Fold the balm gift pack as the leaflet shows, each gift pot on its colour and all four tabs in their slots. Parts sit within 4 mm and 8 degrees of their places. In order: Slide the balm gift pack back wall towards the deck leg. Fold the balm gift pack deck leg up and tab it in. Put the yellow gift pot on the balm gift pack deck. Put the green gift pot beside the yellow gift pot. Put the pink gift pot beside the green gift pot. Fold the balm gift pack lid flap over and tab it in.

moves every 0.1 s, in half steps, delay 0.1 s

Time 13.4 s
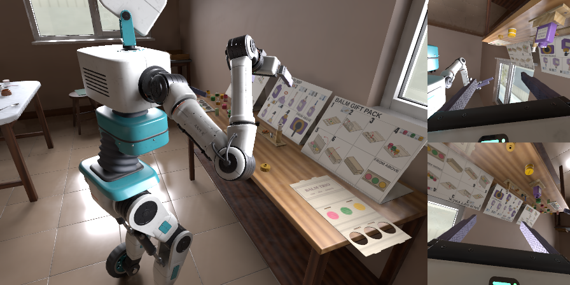C528 R553558482548550572416503554128e517588392 L482598567572507431565526571128e371614577

hold
B497500496
B490500485
B481501471
R498498494 B471501457
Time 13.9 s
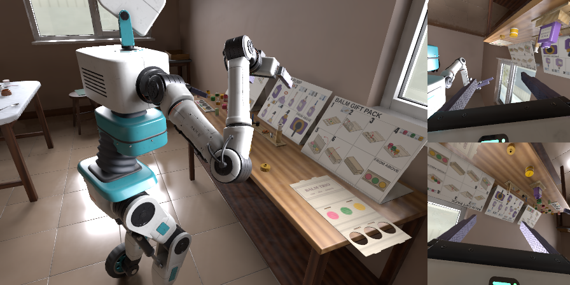C528 R552559476550550570418503557128e514588389 L483598564570507429567527569128e371614577

L501498497 B463501445
B458502437
R499500496 B454503432
L498500501 B453503429
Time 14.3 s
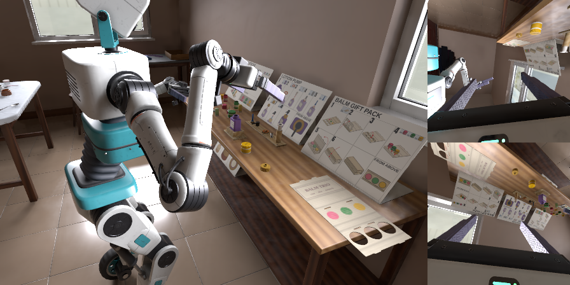C528 R537559441562550561429503570128e488588364 L484598539557507418578526556128e377614573

B453503429
B456503434
B461503441
B468502451
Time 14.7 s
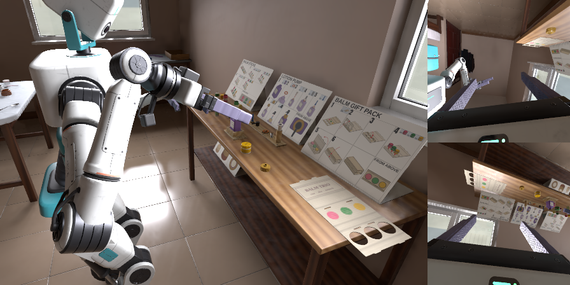C528 R511558403573549547445503583128e446588339 L480597511538507408588526539128e383614566

B476501462
R503502503 B485500476
B494500490
R504502505 L501502504 B503500492
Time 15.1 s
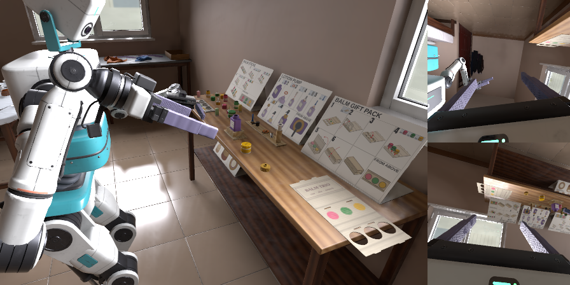C528 R496558388578549539454503589128e421588329 L476597498529507404592526529128e385614562

B510500483
R502500499 B517500469
L501500497 B523499456
R501500497 B528498446
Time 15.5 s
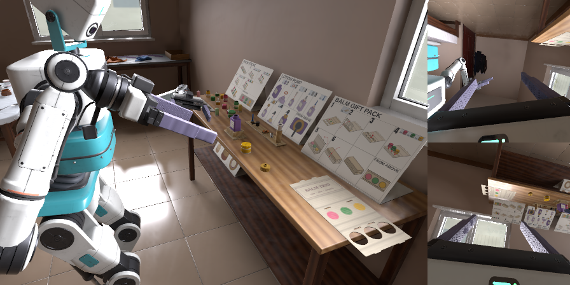C528 R496558382580550533460503592128e418588327 L484597493522507403594526523128e394614562

B533498438
L501500497 B536498431
B538497427
B539497425
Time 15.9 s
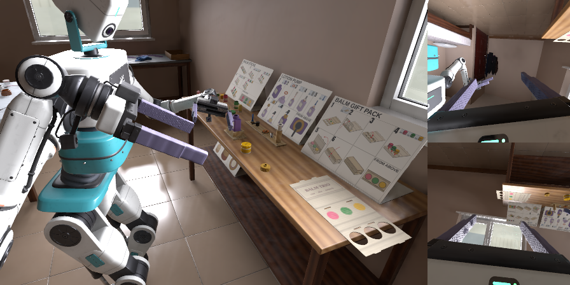C528 R495558362585550517479503598128e408588325 L505598473502507400596526504128e429614560

R499502498 B539497426
B537498430
B533498436
B529498443
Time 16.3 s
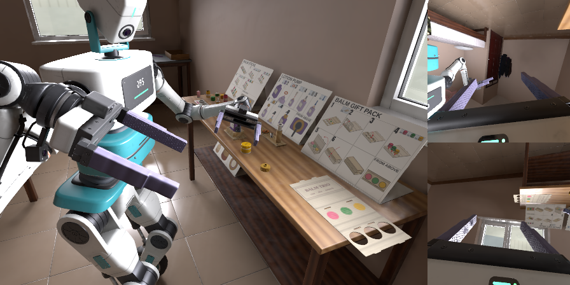C528 R489559341587550498501503600128e395588324 L524598447480507402595526483128e469614548

B525499453
B519499464
R501498502 B512500476
R501498502 L499498503 B505500489
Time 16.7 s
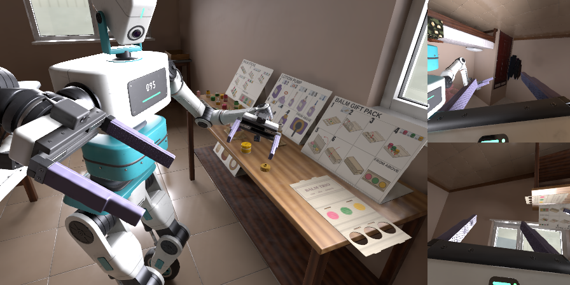C528 R483559329586550486514503599128e387588325 L532598429467507406592526470128e493614535

L499498504
hold
hold
hold
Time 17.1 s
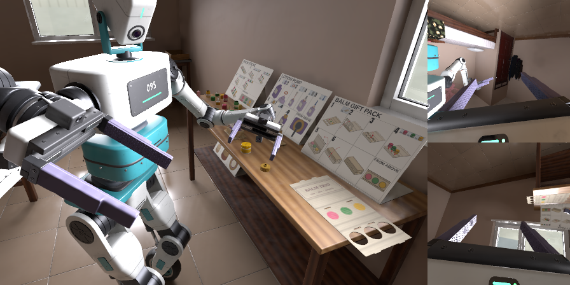C528 R483558328586550485515503599128e386588325 L532597429467507406592526469128e496614534

hold
Re490494501
Re478488504
Re474484505
Re474484505
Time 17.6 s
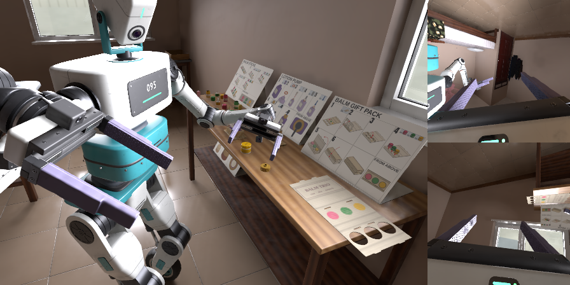C528 R483559328585550485515503599128e383586325 L532597429467507406592526469128e496614534

Re474484505
R503504503504498501460e479486506 L502500499502500499460
R508512512515492501460e489494504 L512500498504498499460
R517528524531484504460 L525502498510496499460
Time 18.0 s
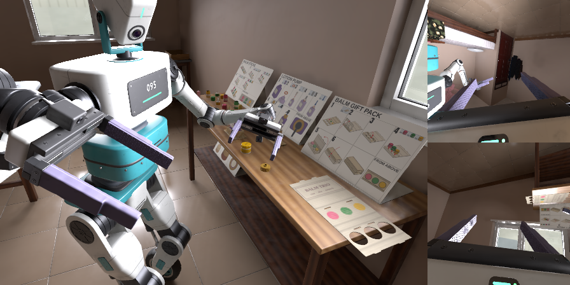C528 R483559329585550488514500599128e378583326 L532597429467508406592526470128e496614534

R532548542555472506500 L544506497516492498500
R542560557577462506460 L559510498522490496460
R544562563587460507460 L563514499526488495460
R543558561589462504460 L563516499526488495460
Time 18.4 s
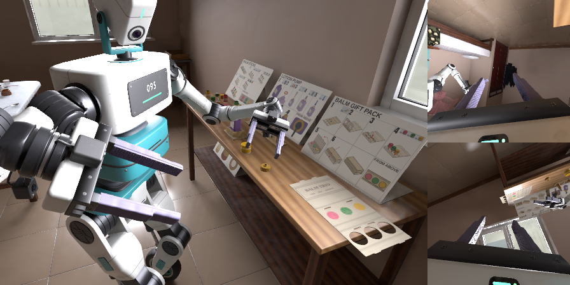C528 R491570339581549532492455589067e378584327 L543599428472521406594528479072e502609533

R538550552580468503468 L560518502521488494460
R533542544572474504500 L554520504519490495460
R531538540569478503500 L548520504519490495478
R530536536567478504500 L546520503518490496500
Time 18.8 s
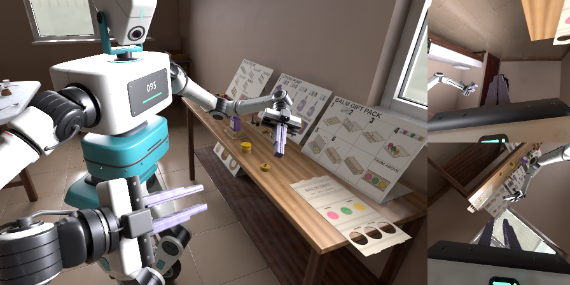C528 R499581350567520571478413544024e383585325 L555603428481537409596527491000e510603532

R531536533568480505500 L546522505518490496500
R536542536577478508500e578596534 L551526505520490497500
R542548540589474511500e593620562 L558530507522488496500
R546552541594474513500e597616582 L560534508521488494500
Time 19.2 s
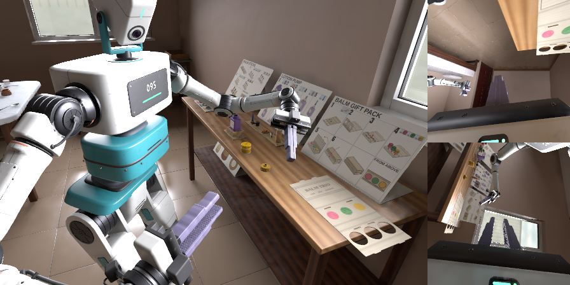C528 R506589358554477581480403485024e397599327 L566608429489551415597525502000e515598529

R548554538593474516500 L559536511521488494500
R551558535594474519500 L558536513521488494500
R554562532594476524500 L556538514519488495500
R558566530592476526500 L556540514519488495500
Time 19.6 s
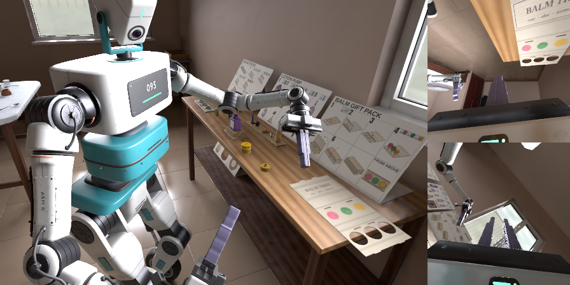C528 R517601366545430556500438422024e418621347 L579616432498564423597520514000e520593524

R559570528591476529500 L555540512519488495500
R561574529589474534500 L554540515519488493500
R564582530588472538500 L552542515519488493500
R567588533586472544500 L552542515519488495500
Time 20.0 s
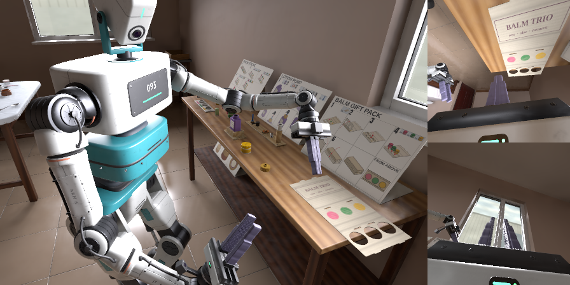C528 R530617372557418511526505403024e430629371 L591626435506574433596514524000e523589519

R570594536585470546500 L552542515519488495500
R572598540581470549500 L548544517517490494500
R571602545577468553500e468506530 L547544517517490494500
R566600547566468553500e473504501 L543540514515490495500
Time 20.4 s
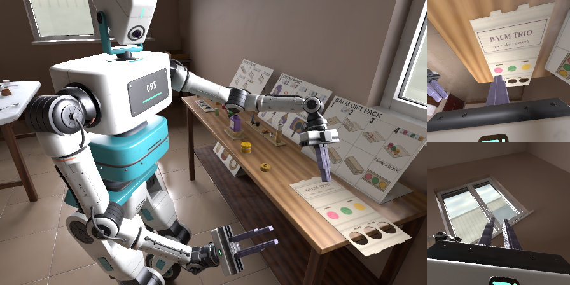C528 R546638380582447481531570436024e429632387 L602635438514582445594507533000e526586511

R559594545556472550500e484502491 L538534512513490495500
R543572538540478541500 L527528510509492497500
R527544527525484527500 L517516507507496495500
R512522510511492513500 L508508504
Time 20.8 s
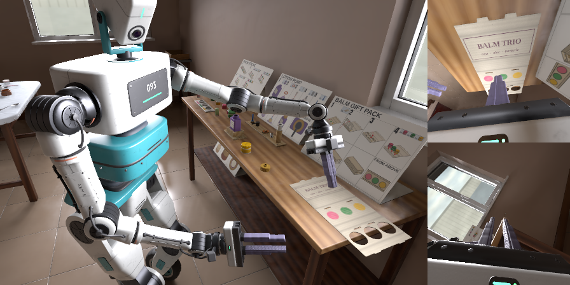C528 R557656390597483484512595473024e426632388 L609642441519586453592501539000e528583504

hold
hold
hold
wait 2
L501520497500498500500
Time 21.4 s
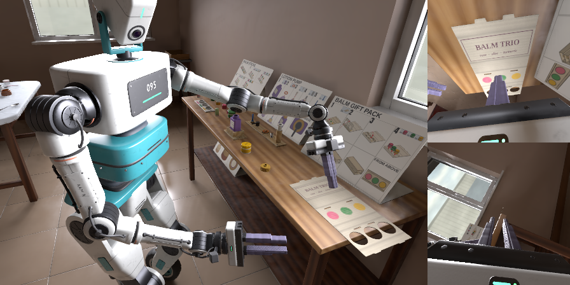C528 R558657390598487486510597476024e426632387 L610643441520586454592499539000e528583503

L501540496
L501554496501498502500
L502554495
L501544496500498500500
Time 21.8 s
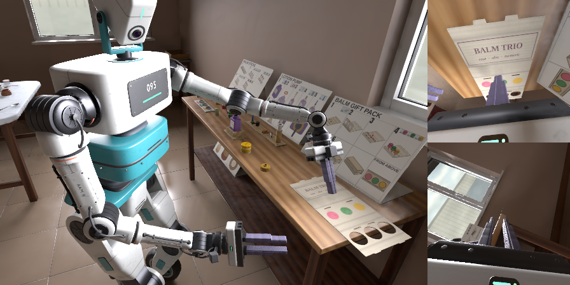C528 R558657390598487486510597476024e426632387 L610650440520587454591500540000e527584499

L497532499
L486520503
L467520508
L441520513
